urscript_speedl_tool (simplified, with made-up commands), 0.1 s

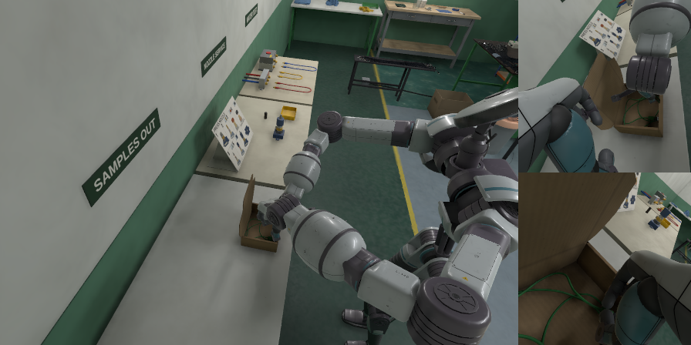R 131 1121 960, 1 100 0, -15 1 99, 0, tips 24 45 134, 27 68 135, 9 56 78. L 84 873 705, 0 100 0, 41 0 -91, 26, tips 24 -26 133, 25 -90 135, 9 -54 92. Base. Camera 1166, 4 65 76, 100 -6 0

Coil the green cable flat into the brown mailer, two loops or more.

right: speedl(in_tool([0.009, -0.014, 0.065, -0.02, 0.04, 0.05]), a=5)
right: rq_move(255)
right: set_thumb([0.000, 0.000, 0.000])
right: set_index([0.000, 0.000, 0.000])
right: set_middle([0.000, 0.000, 0.000])
left: speedl(in_tool([0.000, 0.000, 0.000, 0.00, 0.00, 0.00]), a=5)
left: rq_move(198)
left: set_thumb([0.000, 0.000, 0.000])
left: set_index([0.000, 0.000, 0.000])
left: set_middle([0.000, 0.000, 0.000])
set_base([0.000, 0.000, 0.00])
